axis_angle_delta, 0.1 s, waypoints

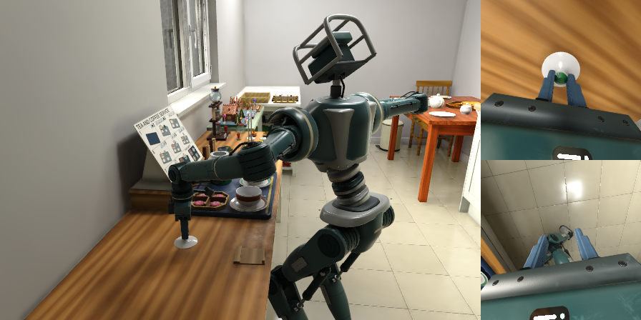R 240 -421 873, 0 0 -100, -71 -71 0, 49. L 190 551 819, 1 0 -100, -82 57 0, 22. Base. Camera -688 1079 1411, 71 -62 -33, -66 -75 -2

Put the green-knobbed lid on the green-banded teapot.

right position: 0.1 0.0 0.0
left position: 8.1 -9.5 5.3; rotation: 0.03 0.82 0.58 0.9; gripper: 1.2
base: 0.0 0.0 0.0
